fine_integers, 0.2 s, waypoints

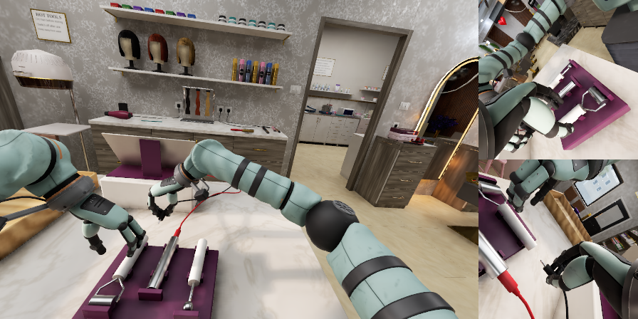R 657 -15 963, 14 5 -99, 27 96 8, 8, tips 13 27 105, 19 48 105, 5 47 105. L 544 64 979, 5 -2 -100, 24 97 -1, 39, tips 13 -14 105, 20 -65 105, 5 -65 106. Base. Camera 234 -34 1282, 86 -37 -36, -36 -93 10
65680,-1520,96336,4180,29782,993,771,1302,2725,10481,1915,4834,10463,501,4678,10489,54406,6384,97899,3792,30686,-235,3862,1259,-1372,10454,2002,-6485,10520,505,-6503,10569,0,0,0

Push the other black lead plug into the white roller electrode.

65421,531,95550,4729,30717,366,0,1389,4284,9972,1833,4104,10181,450,3816,10052,54877,5447,97435,4242,30962,8,3864,1278,-1382,10454,1997,-6552,10515,501,-6510,10565,11,12,0
